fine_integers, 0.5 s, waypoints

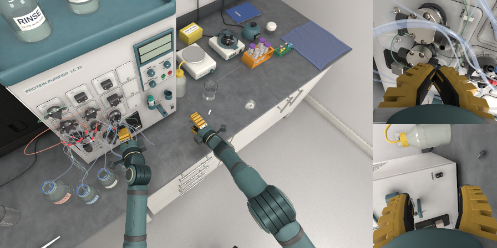R 805 -244 1017, 98 0 -22, -22 0 -98, 62. L 890 37 1092, 95 -22 -23, 24 6 97, 0. Camera 460 99 1883, 36 -31 -88, -60 -80 4
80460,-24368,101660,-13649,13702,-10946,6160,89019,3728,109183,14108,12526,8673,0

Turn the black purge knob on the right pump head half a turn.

80494,-24358,101623,-13652,13703,-10946,6043,89025,3728,109180,14126,12529,8657,1764
